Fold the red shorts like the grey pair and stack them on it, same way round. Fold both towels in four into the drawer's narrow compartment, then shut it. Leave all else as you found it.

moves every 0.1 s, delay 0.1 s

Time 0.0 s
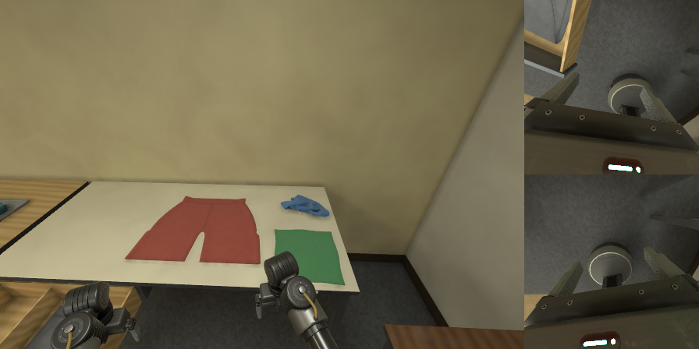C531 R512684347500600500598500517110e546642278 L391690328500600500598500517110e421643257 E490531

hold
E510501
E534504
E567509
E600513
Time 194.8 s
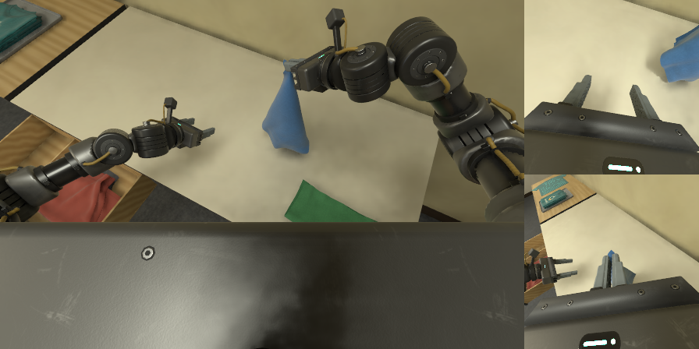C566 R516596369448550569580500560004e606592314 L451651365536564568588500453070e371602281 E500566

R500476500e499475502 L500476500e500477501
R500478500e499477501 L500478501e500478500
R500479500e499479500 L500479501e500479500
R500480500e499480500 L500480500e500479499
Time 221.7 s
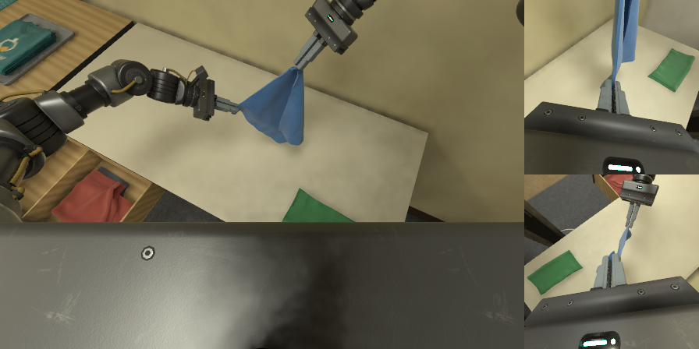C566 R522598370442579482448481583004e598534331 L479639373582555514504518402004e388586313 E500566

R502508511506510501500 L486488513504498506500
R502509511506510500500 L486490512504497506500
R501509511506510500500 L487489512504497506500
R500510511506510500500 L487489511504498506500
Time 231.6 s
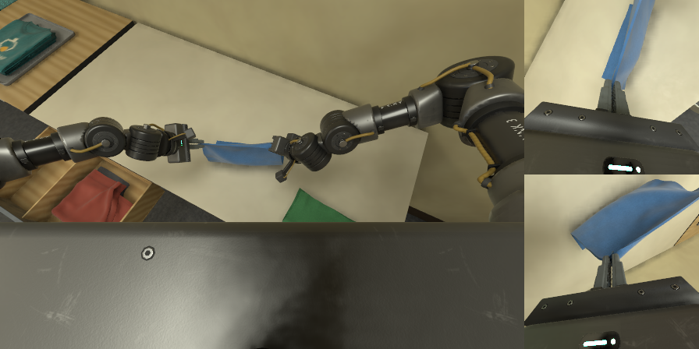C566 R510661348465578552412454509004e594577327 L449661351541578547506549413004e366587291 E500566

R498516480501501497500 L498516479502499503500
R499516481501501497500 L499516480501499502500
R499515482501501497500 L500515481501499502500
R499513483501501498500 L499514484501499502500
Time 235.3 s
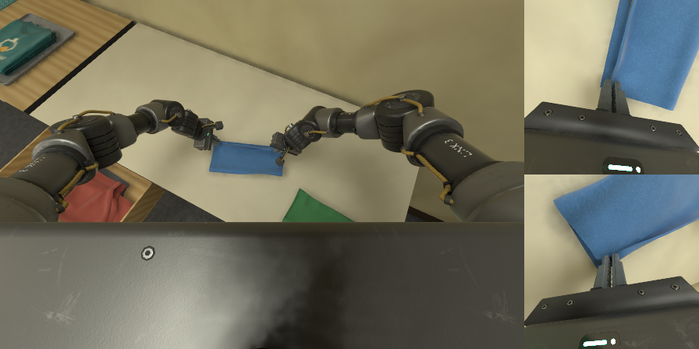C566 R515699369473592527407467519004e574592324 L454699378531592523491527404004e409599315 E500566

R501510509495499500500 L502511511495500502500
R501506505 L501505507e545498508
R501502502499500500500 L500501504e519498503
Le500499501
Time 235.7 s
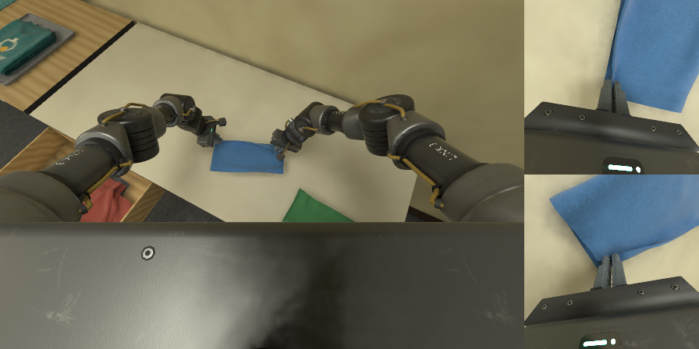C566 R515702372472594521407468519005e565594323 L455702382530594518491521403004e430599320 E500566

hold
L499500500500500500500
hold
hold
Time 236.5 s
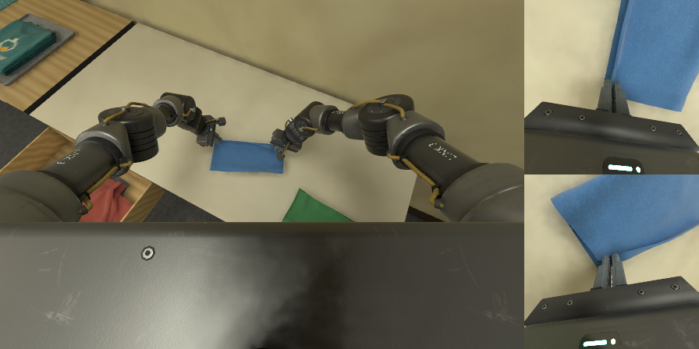C566 R515702372473594521407468519004e565594323 L454702382529594518491522403004e430598320 E500566

L500500500
hold
hold
R500499500
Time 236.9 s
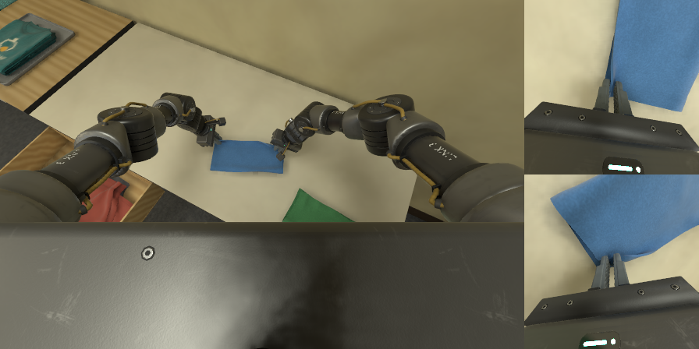C566 R515702372473594521407468519009e565594323 L454702382529594518491521403009e430598320 E500566

hold
hold
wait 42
R500500500500500500505 L500500500500500500505
hold
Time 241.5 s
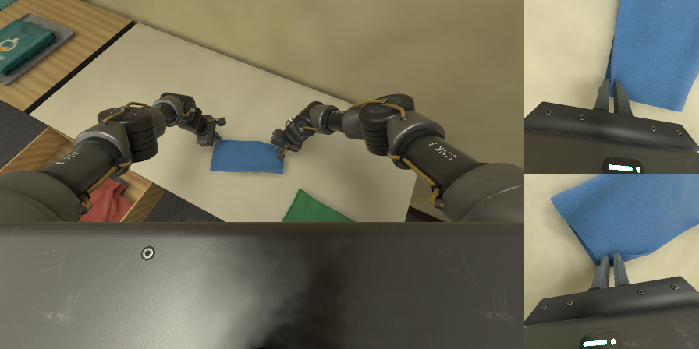C566 R515702372473594521407468519009e566594323 L454702382529594518491521403009e430598320 E500566

hold
hold
R500499500500500500506 L500499499500500500506
hold
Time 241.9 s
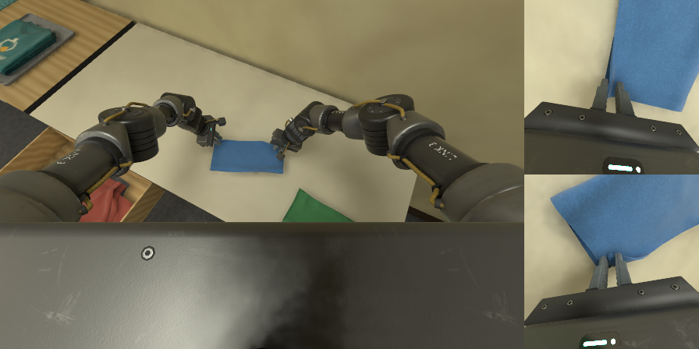C566 R515702372473594521407468519014e565594323 L454702382529594518491521403014e430598320 E500566

R500498500500500500504 L500499500500500500504
R501499500
R502499502 L500498501
R504499505 L499497502
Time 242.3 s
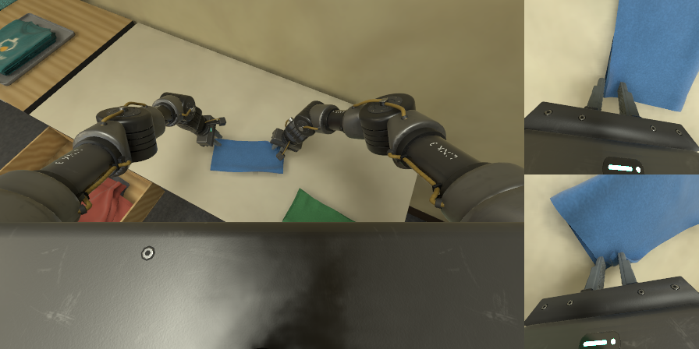C566 R516702372473594521407468519024e566594323 L455702382529594518491521403024e430598320 E500566

R506498508 L498496504
R508498512 L497496505
R509497512500500500507 L497494504500500500507
R511493512 L494490504
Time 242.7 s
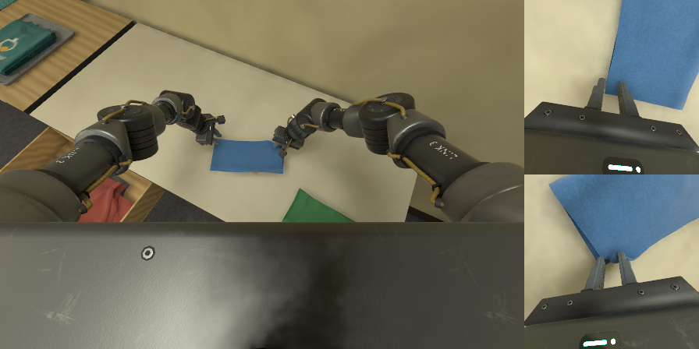C566 R518701375472594521407468519024e565594324 L454701383529594518491521403024e431597321 E500566

R512488510500500500514 L491485504500500500508
R513481509 L488479503
R513478506500502500500 L488477501500499499503
R512479502500507501500 L489481499500495499500
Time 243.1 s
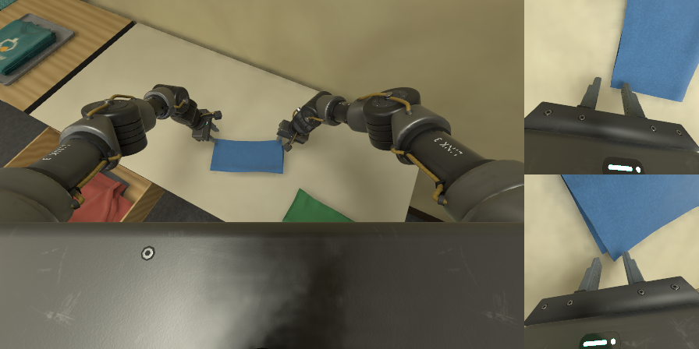C566 R522697379473594521407468519038e568591325 L451696385529594518491521403038e423594322 E500566

R511484497499512503503 L491486498499490498500
R511488494498516504500e527492500 L493490497499486497500
R512489494498518505500 L494491497499483497500
R512489493498519505500 L494492496499483497500
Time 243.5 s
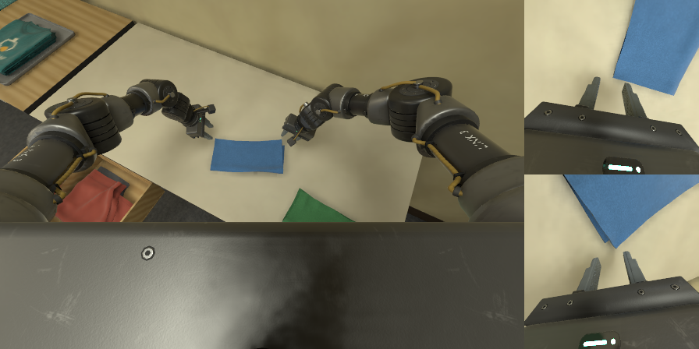C566 R527690379473593524412466533041e579586327 L447689384529593521502521402041e409592320 E500566

R512489493499520505500 L493491496499483496503
R512489492498520504500 L493492496499483496500
R513491491498520504503 L494493495499483497500
R513491490498519504500 L494494495499483497500
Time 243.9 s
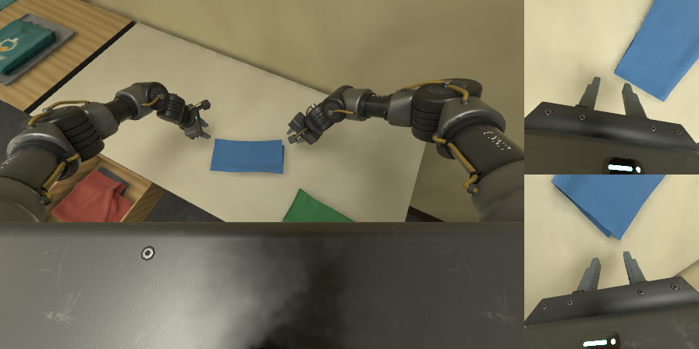C566 R531686376474592529426462555041e589585325 L444686383528592526526519405041e400594315 E500566

R514493489499519505500 L493494495499483497500
R513492489499518505500 L494495494499484497500
R514494488498518504500 L495495494500484497500
R513494488498518504500 L495496493500484497500
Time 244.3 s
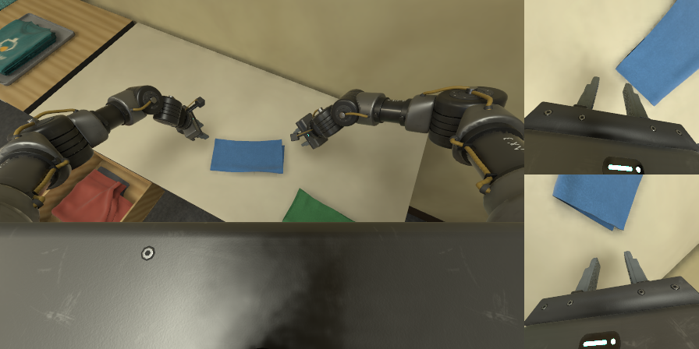C566 R537683372477591534445459573044e599586321 L442684381524592531548517414044e395596311 E500566

R514495487498518504500 L494496494499485497503
R513495486499517504500e518501490 L495497494499485497500
R513496486499516504503 L495497494499486497500
R513497486499516504500 L496498493499486497500
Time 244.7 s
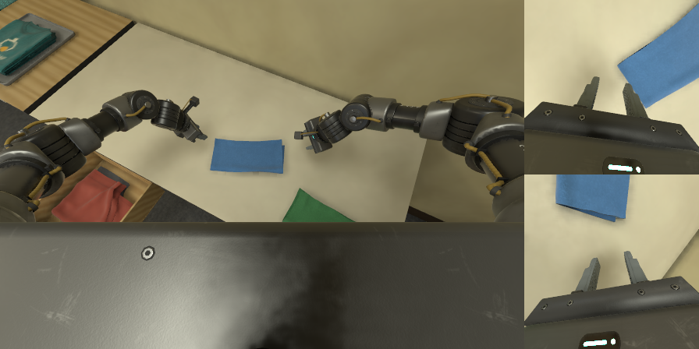C566 R542680368480591537466459585044e606587317 L440682379521591535565514425044e391598307 E500566

R513497486498515504500 L496497494500487497500
R512497486499514503500 L496499493500488498500
R511499485499513503500 L495499493499488498500
R510499486499513503500 L497499494499489498500
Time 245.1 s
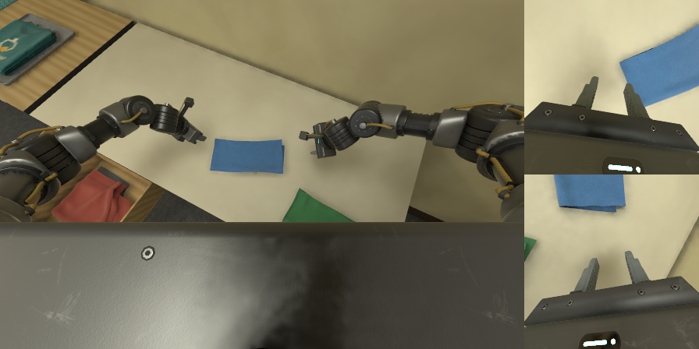C566 R547679362484591539487459590047e612588313 L438681376518591538578511438047e388600303 E500566

R511499486499512503500 L497499494499490498500
R510500486499511502500 L497500495500491498500
R508500488499509502500 L497500495500492499500
L498500497500495499500
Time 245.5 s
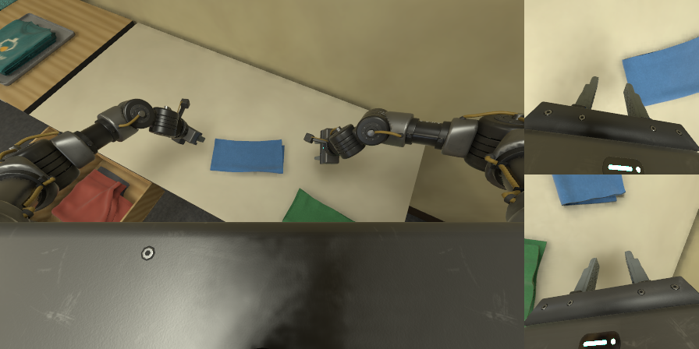C566 R551679356487591540503460591047e616590308 L437681374515591539586508450047e386602300 E500566

hold
R500500500500500500500
hold
hold
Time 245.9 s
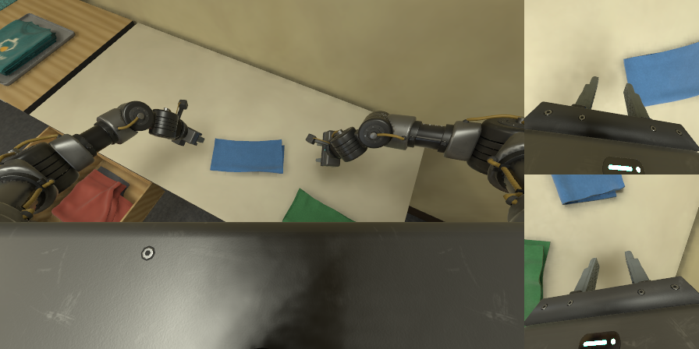C566 R552679355488591540508460591047e617590307 L436681373514591540588507454047e386602299 E500566

R501499497499503501500 L503500499499499500500
R503500492498507501500 L506501498e505499505
R505500488498510502500 L509502498498498501500
R506501486497511503500 L510503499498498501500
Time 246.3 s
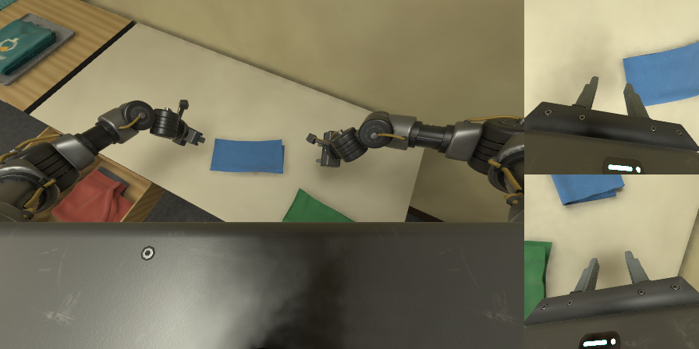C566 R553679354489591540512462592047e617590307 L437681373513591539589507455047e387602300 E500566

R506501485497512503500 L512503498497497500500
R506501483497513503500e504502496 L512504498497497500500
R506501482497515503500 L513504497496497500500
R506501482496515504500 L513504498496497501500
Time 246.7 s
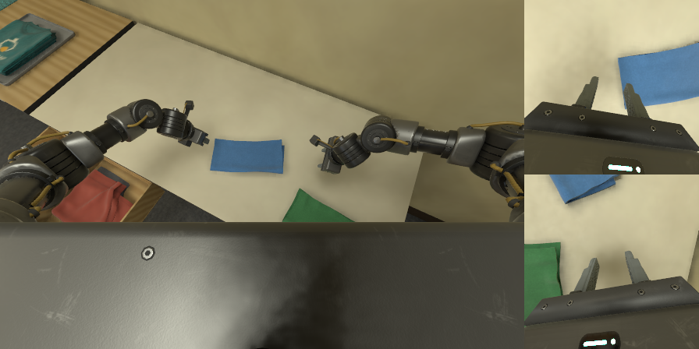C566 R555679348491592538528466590047e619592305 L441683372512592537590506458047e391603302 E500566

R506501482495516504500 L513503498496496501500
R507502481495516504500 L515504497497496501500
R507502480496517504500 L515504497497496500500
R506503479496517504500 L515505497496497500503
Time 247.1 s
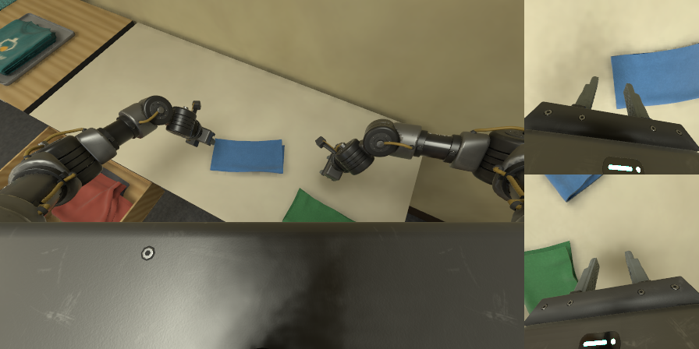C566 R557679341494594534549473583047e621593302 L447684371509594533592504462047e397605305 E500566

R505503478495518504500 L516504497496496500500
R504503479495519504500 L516505497496496501500
R505504478495519504500 L517505498496496501500
R505504478495519505503 L517505498495496501500
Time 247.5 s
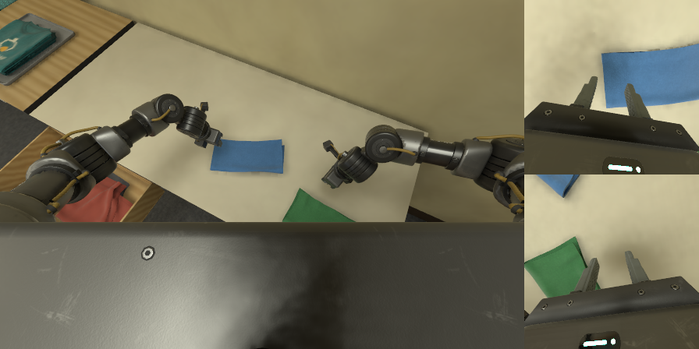C566 R560680332497595530569481570047e622595299 L453686370507596528594503466050e404606307 E500566

R504504478495519505500 L517504497495496500500
R504504478495519505500e502502494 L517504496495495500500
R503505477495520504500 L517505496496495501500
R503505478495520504500 L517505497496496501500
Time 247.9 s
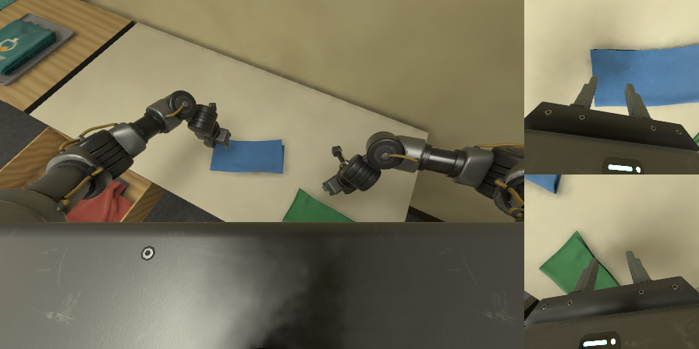C566 R561682324497597524585490551050e623597296 L459688369505597522596501472050e412607310 E500566

R501505478495519505500 L517505497496496501500
R502505479495519505500 L517505497496496500500
R501506479495520504500 L518505497496496500500
R501506480495520502500 L517504497496496500500
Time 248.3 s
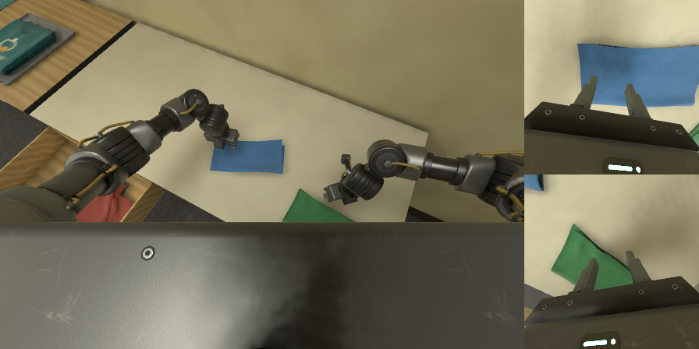C566 R562684315497598518596498527050e625599292 L466690368503598517597501477050e421607312 E500566

R499506480496519501500 L516504498496496501500
R499507480496518501500 L515505497495496501500
R499508480495518501500 L515505498496496501500
R500509481495518501500 L515504497496496500500
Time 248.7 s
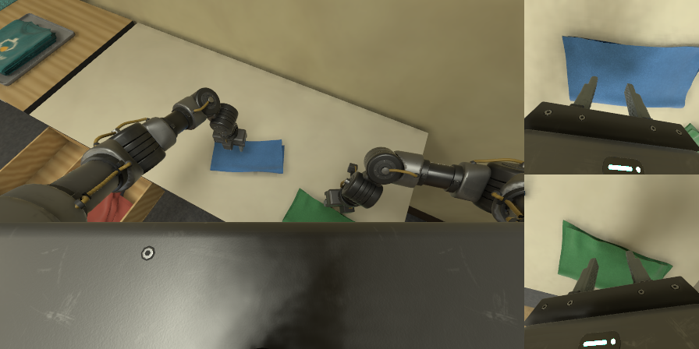C566 R562686307498599513600501501050e624603290 L473692367502599511598500483050e431606314 E500566

R499509482496517500500 L515504498497496500500
R499510483496516500500 L514504498496496500500
R498509484496515500500 L513504498497497501500
R498509485496515501500 L513503497497497501500
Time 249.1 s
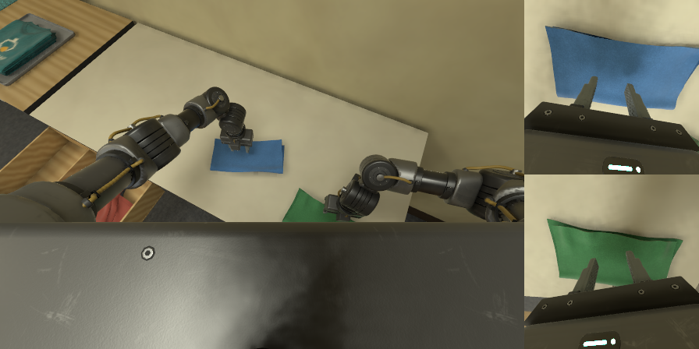C566 R562690300500600507597501478050e622606288 L478694366501600506599500488050e440604316 E500566

R497509486497514501500 L512503497497497500500
R497509487497513501500e497515482 L511503498497497500500
R497508488497512500500e493525468 L510503498497498500500e523489504
R498507489497511500500e490530457 L510502498498498501500e524488504
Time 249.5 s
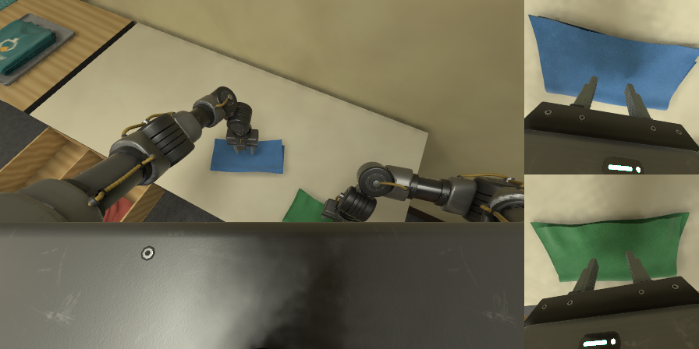C566 R561694295500600503591501459050e620610284 L483695365500600502600500492050e448601317 E500566

R499505491498508500500e491523466 L506501499e517491502
Re496511483 Le507497501
R500501499 L500500500
hold
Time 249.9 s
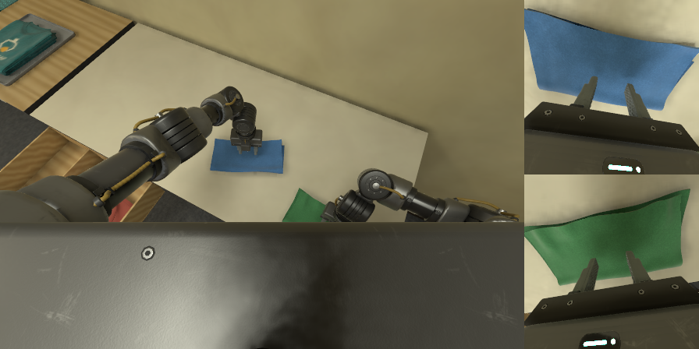C566 R560696292500600499586500449050e617618272 L485696365499600500600501494050e454598318 E500566

hold
hold
R500506500e501499501 L500506500e507500498
R499513501e501500499 L500513502e514499497
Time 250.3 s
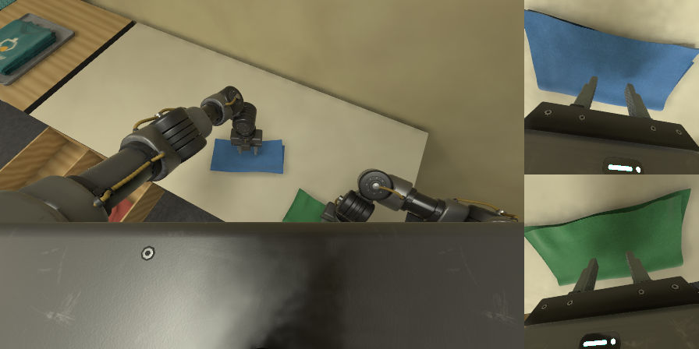C566 R561696292500600500586500449050e618618271 L486696365500600500600500494050e455598318 E500566

R499517502 L500518502e518500495
R499517502 L500517502e512502495
R499511501 L499512501500500500500
hold
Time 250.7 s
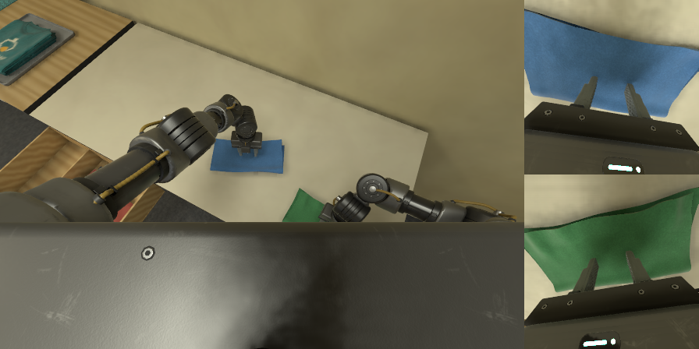C566 R560702292500600499586500449050e617619271 L486701365500600500600500494050e460598316 E500566

hold
hold
hold
R500501500 L501501500
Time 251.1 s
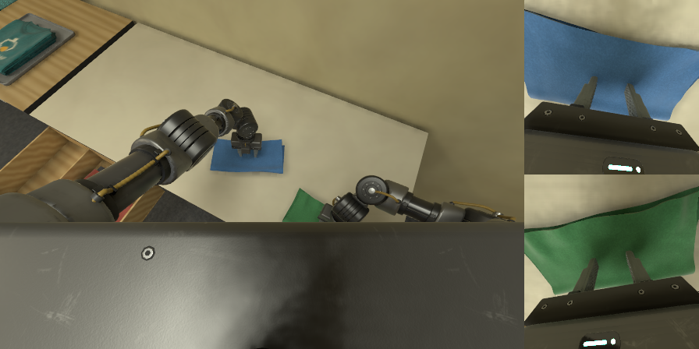C566 R560703292500600500586500449050e617619270 L485703366500600500600500494050e460598316 E500566

R500504500 L501503500
R500506500 L500505500
R500506499 L500506500
R500506500 L500506501
